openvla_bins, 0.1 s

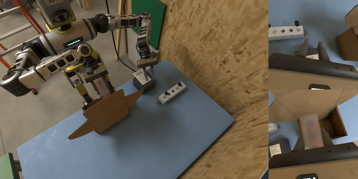R -159 2 663, 29 84 45, -86 44 -25, 44. L 95 -69 790, 21 95 24, -96 25 -13, 29. Base. Camera 1656, -1 -50 -86

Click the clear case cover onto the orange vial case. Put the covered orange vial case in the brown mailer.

128 131 127 128 127 126 78 128 128 128 128 128 128 67 128 128 128
